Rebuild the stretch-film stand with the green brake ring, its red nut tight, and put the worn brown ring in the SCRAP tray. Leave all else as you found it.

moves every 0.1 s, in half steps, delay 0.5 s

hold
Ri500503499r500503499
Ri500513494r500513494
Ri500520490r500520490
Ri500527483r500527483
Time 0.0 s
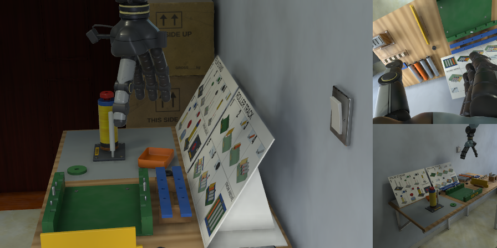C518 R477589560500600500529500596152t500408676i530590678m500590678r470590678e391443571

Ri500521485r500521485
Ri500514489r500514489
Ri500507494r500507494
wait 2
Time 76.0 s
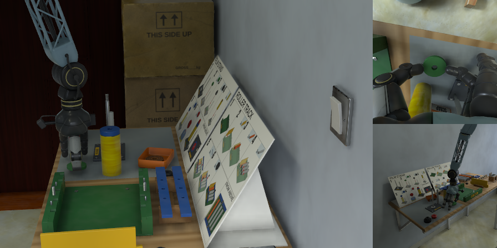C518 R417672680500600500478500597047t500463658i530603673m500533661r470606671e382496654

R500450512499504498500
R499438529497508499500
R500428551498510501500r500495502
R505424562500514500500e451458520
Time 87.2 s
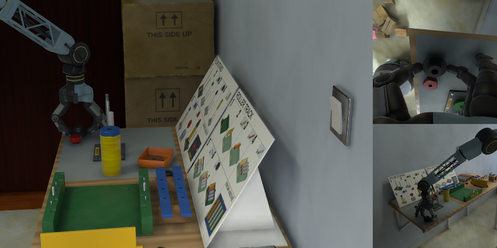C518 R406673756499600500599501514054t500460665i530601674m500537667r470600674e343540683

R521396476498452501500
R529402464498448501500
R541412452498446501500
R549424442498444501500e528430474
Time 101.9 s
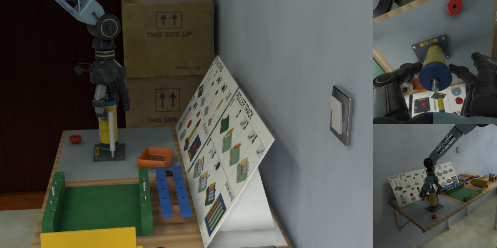C518 R437646721500600500524501597056t500461666i530594676m500540669r470595677e365502670

R500428500500492500500t500501492m500498493
R497446502498480501500t500500496i500522485m500499500r500521485e490464492
R481464511498464501500t500501499i500505497m500496500r500504496e487476498
R461480524498450501500t500499499i500502498m500498496r500502498
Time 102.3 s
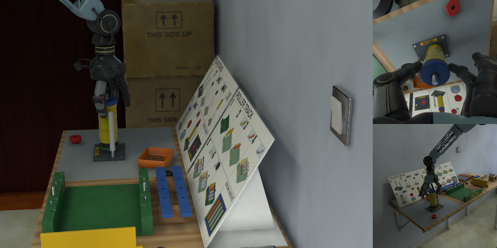C518 R437641721500600500524500597058t500460669i530596675m500541673r470596676e364498670

R437494538500434500500t500499501m500499499
R418506547500422500500t500500501i500498502m500497498r500498501
R414520552500416500500t500500498i500501499m500501498r500501499
R420534549498416501500t500501500i500500501m500498499r500501500e480514517
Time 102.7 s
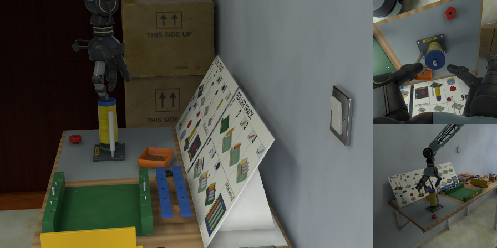C518 R437626721500600500517500599055t500461664i530622658m500539668r470623659e362488667

R435554539498416501500t500499499i500500499m500502499r500502498
R449570531500414500500t500500499i500502498m500500499
R464582522500414500500t500503499i500498502m500496499r500497502
R474590515502414499500t500499500i500501499m500501500r500503497
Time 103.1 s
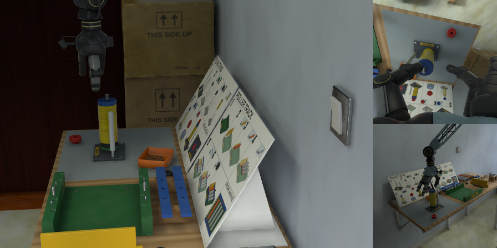C518 R425624729500600500470500595053t500460665i530624657m500537667r470623658e358483668

R480596510503416501500t500499499m500502499e529568506
R487596506501422502500r500508493
R490584503500436500500i500505496m500501499r500505496
R497564502502450499500i500505496r500505496
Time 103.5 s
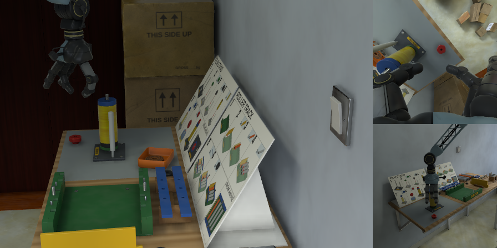C518 R410635738500600499418501558052t500461663i530623658m500536665r470622660e356489671

R498540501502468499500r500501499
R499524498503482501500
R500512500503490501500r500501499
R501506497
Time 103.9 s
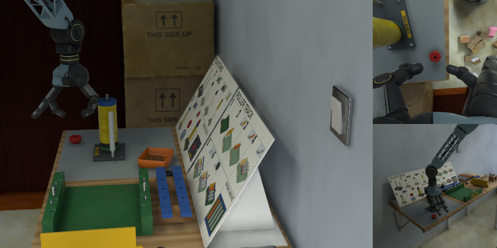C518 R406655741500600499400500498052t500462661i530620661m500537664r470621661e362504672

R499502498
R499500498500500500500
hold
hold
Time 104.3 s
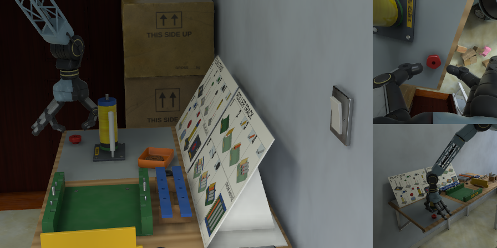C518 R405666741500600499404500471053t500461661i530624657m500537664r470623658e366513672

R500514504
R502528511
R501536509
R502532503
R499526498
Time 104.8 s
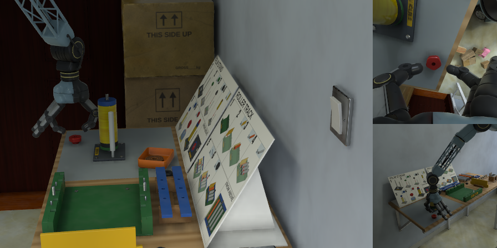C518 R405667741500600500405500469053t500461661i530625657m500537664r470623659e366513671

R499518498t500502497m500498497
R500510500t500505496m500495496
R500504500
Rt500503499m500496499
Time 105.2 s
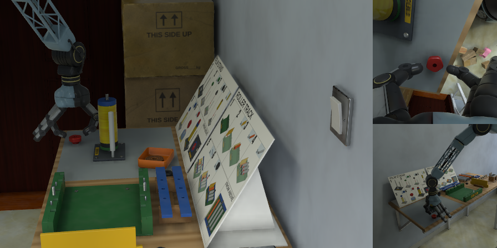C518 R405672743500600499405500469053t500461661i530625657m500537664r470623659e366519672

R500500500m500495500
Rt500501501m500495500
Rt500502500m500495500
Rt500503500m500499500
